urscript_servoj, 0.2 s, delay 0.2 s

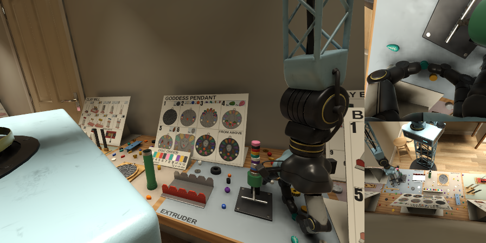R joints 6 47 -1 125 17 7 -72, 563 -51 787, 3 2 -100, 66 75 3, 12, tips 0 -21 158, 30 123 158, 0 15 160, -30 123 158. Torso joints 564. Camera 153 -163 1141, 59 77 -26, 78 -62 -8
servoj([0.1048, 0.8170, -0.0120, 2.1883, 0.2967, 0.1178, -1.2560])
rq_move(234)
set_thumb([0.000, -0.021, 0.158])
set_index([0.030, 0.123, 0.158])
set_middle([0.000, 0.015, 0.160])
set_ring([-0.030, 0.123, 0.158])
set_torso([0.564])

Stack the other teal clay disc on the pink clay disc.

servoj([0.0966, 0.7844, -0.0211, 2.1983, 0.2928, 0.1409, -1.2498])
rq_move(255)
set_thumb([0.000, -0.019, 0.157])
set_index([0.030, 0.114, 0.165])
set_middle([0.000, 0.012, 0.159])
set_ring([-0.030, 0.112, 0.166])
